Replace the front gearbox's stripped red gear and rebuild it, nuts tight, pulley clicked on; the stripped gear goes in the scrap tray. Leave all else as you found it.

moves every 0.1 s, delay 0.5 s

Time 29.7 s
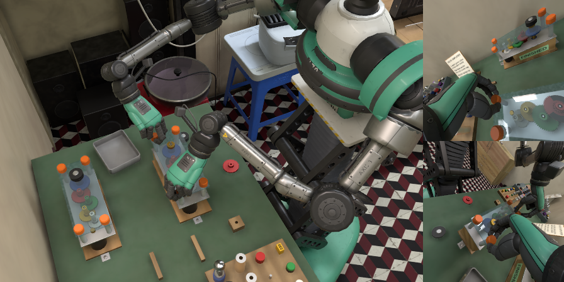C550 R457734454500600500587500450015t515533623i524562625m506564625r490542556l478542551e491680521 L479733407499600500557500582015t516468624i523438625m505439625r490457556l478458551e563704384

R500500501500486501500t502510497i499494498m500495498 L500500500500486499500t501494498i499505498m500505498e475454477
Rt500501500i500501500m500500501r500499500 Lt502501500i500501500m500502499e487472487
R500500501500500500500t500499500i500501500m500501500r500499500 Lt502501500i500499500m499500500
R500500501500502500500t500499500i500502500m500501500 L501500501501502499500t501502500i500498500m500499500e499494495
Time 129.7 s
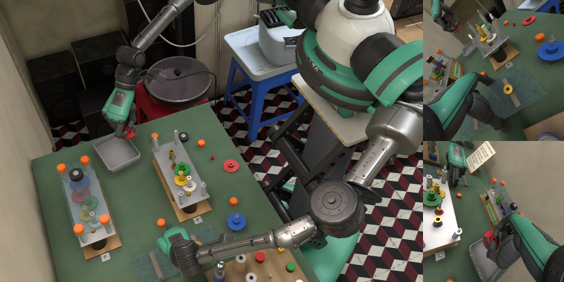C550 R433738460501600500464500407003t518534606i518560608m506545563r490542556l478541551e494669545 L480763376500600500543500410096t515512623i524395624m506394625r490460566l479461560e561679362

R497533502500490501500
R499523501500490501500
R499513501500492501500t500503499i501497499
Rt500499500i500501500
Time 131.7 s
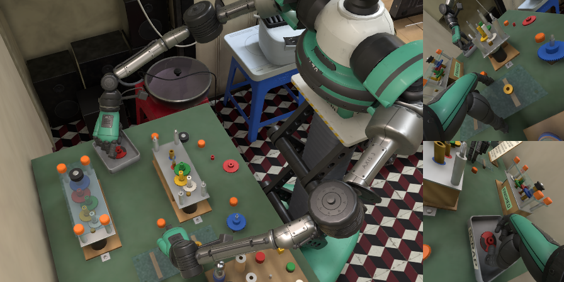C550 R424761465500600501488501401016t517526606i517571607m506544573r490540565l478539559e492681526 L479763376500600500543500410096t515512623i524395624m506394625r490460566l479461560e561679362

R542463494500504499500t500499500i500499500m500500501r500500501
R549471493500505499500
R554480492500505499500t500499500
R556487492500504499500
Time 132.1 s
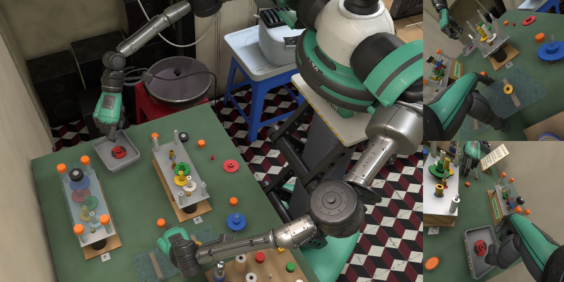C550 R431739465499600500481500402015t517526606i517569607m506543574r490540566l479539559e493671543 L480763376500600500543500410096t515512623i524395624m506394625r490460566l479461560e561679362

R557494492500504499500
R558500492499505499500
R558504492499505499500
R557507492500504499500e505501506
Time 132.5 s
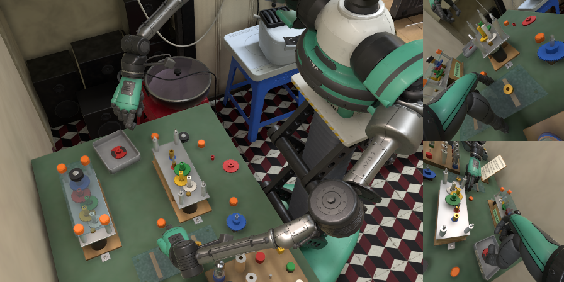C550 R449727462499600500474500403015t517526606i517569607m506543574r490540566l479539559e499664556 L480763376500600500543500410096t515512623i524395624m506394625r490460566l479461560e560679362

R555511492500504499500e502504501
R554516492500505499500e500509498
R552522492500505499500
R549527493500505500500
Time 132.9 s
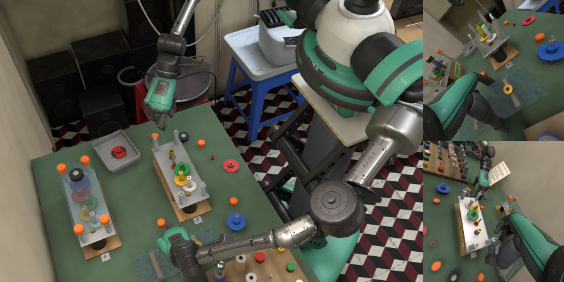C550 R473726459499600500468499405016t517525606i517569607m506543574r490540566l479539559e503663562 L480763376500600500543500410096t515512623i524395624m506394625r490460566l479461560e560679362

R542535494500505500500
R535542495500505500500
R525547496500505500500
R516549497500505500500
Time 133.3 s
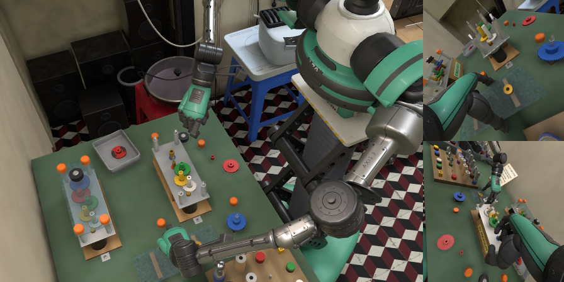C550 R495732455500600500461500408016t517525606i517569607m506543574r490540566l479539559e504666562 L480763376500600500543500410096t515512623i524395624m506394625r490460566l479461560e561679362

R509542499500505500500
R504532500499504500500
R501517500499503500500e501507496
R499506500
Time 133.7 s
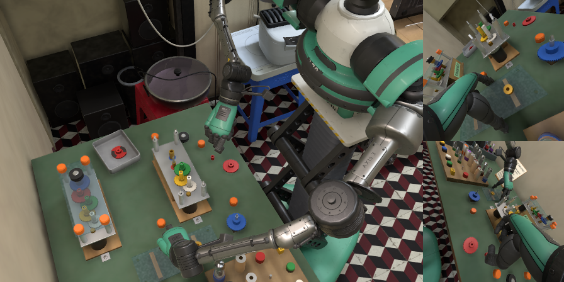C550 R510749453500600500455500411016t517525606i517569607m506543574r490540566l479539559e504679556 L480763376500600500543500410096t515512623i524395624m506394625r490460566l479461560e561679362

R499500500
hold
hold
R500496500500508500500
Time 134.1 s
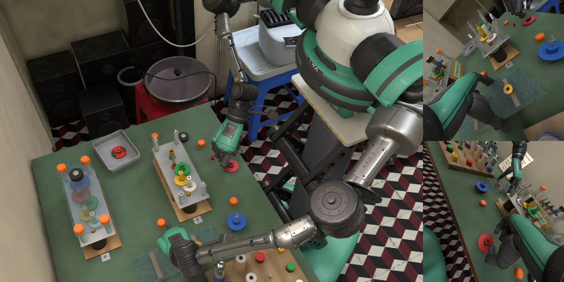C550 R513763453500600500450500413016t517525606i517569607m506543574r490540566l479539559e506686553 L480763376500600500543500410096t515512623i524395624m506394625r490460566l479461560e561679362

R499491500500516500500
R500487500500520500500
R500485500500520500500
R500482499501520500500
